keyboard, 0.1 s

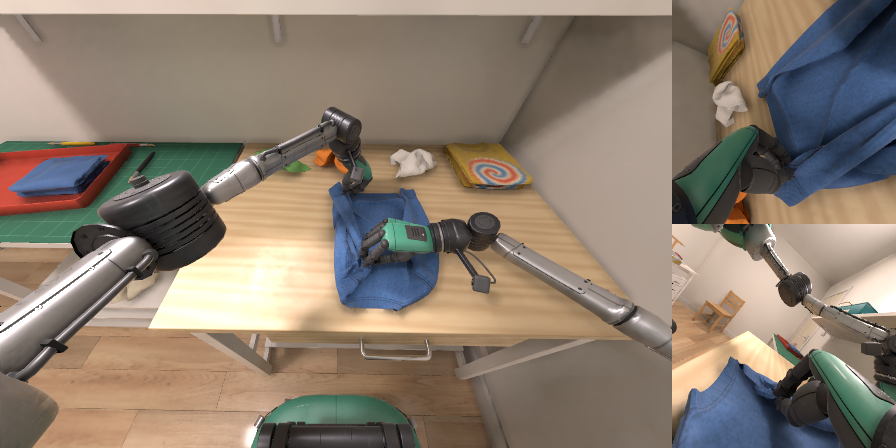R 68 418 258, -61 79 3, -79 -61 2, 0, tips 13 37 123, 21 46 124, 5 49 124, -12 47 122, -28 49 109. L 29 420 489, -40 90 17, -89 -33 -33, 0, tips 16 -43 124, 22 -59 125, 4 -55 126, -13 -51 121, -28 -53 110. Base. Head 0 38. Camera 453, 0 75 66, 100 0 0

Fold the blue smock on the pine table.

R> f1 s3 L> d2 f1 s2
